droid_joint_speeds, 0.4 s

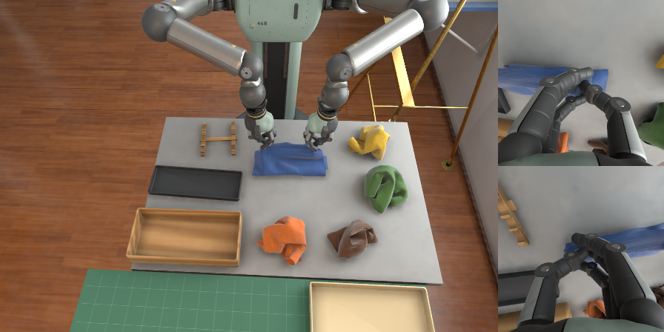R joints 111 21 -110 100 -66 18 82, 518 -39 862, -1 14 -99, 1 99 14, 0, tips 0 2 140, 23 -3 143, 0 11 149, -23 -4 143. L joints 115 33 -117 107 -64 18 73, 521 133 860, 1 -13 -99, 2 99 -13, 0, tips 0 6 144, 23 7 143, 0 -10 149, -23 4 143. Torso joints 608. Base. Camera 1269 -16 1870, -54 -6 -84, -5 100 -4

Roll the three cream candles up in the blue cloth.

[0.09, -0.04, -0.03, -0.19, 0.00, 0.17, -0.13, 1.00, 0.000, 0.000, 0.000, 0.000, -0.002, -0.002, 0.000, -0.003, -0.001, 0.000, 0.000, 0.000, 0.09, -0.05, -0.02, -0.18, -0.01, 0.17, -0.11, 1.00, 0.000, 0.000, 0.000, 0.000, 0.000, 0.000, 0.000, 0.000, 0.000, 0.000, 0.000, 0.000, -0.001, 0.000, 0.000, 0.000]
